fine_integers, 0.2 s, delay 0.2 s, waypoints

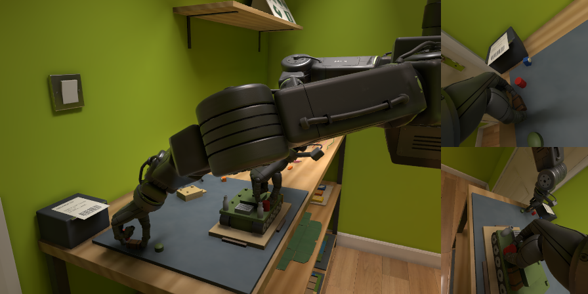R 360 113 82, 0 0 -100, 71 71 0, 6, tips 13 26 104, 13 51 105, 6 38 53, -8 36 47, -18 35 43. L 602 308 23, 0 0 -100, -96 -27 0, 23, tips 13 -15 105, 13 -64 105, 5 -36 62, -8 -34 55, -18 -33 50. Base. Camera 142 760 411, 44 -85 -27, -89 -46 -2
35993,11263,8223,-11993,-29013,-12,623,1269,2568,10416,1299,5101,10524,588,3799,5282,-819,3575,4698,-1844,3535,4286,60155,30803,2313,24990,-19018,-82,2272,1268,-1480,10490,1251,-6395,10545,549,-3629,6204,-820,-3401,5530,-1773,-3256,5014,0,0,0

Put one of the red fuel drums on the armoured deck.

36012,11252,7997,-12114,-29002,18,1203,1272,2069,10420,1291,5668,10538,587,3702,5431,-828,3547,4723,-1795,3452,4346,60150,30857,2265,25020,-19028,50,250,1272,-2154,10491,1256,-5541,10547,550,-3641,6148,-822,-3404,5477,-1752,-3258,5025,62,38,5
